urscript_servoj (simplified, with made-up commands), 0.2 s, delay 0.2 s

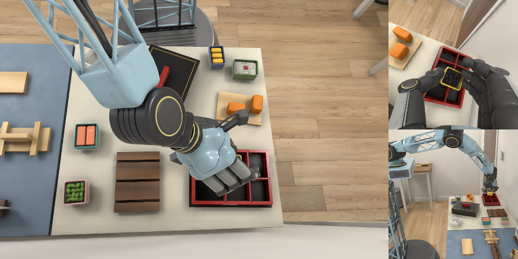R joints 33 74 39 84 3 30 -32, 838 69 125, 16 61 -78, 96 8 26, 39, tips 0 -33 176, 30 29 178, 0 29 178, -30 32 178. Torso joints 710. Camera 939 -83 703, -31 12 -94, 16 98 7
servoj([0.5706, 1.2911, 0.6804, 1.4711, 0.0559, 0.5152, -0.5544])
rq_move(190)
set_thumb([0.000, -0.033, 0.176])
set_index([0.030, 0.029, 0.178])
set_middle([0.000, 0.029, 0.178])
set_ring([-0.030, 0.032, 0.178])
set_torso([0.710])

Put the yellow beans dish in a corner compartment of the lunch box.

servoj([0.4051, 1.3763, 0.6678, 1.2451, 0.0485, 0.6010, -0.5203])
rq_move(195)
set_thumb([0.000, -0.031, 0.175])
set_ring([-0.030, 0.028, 0.178])
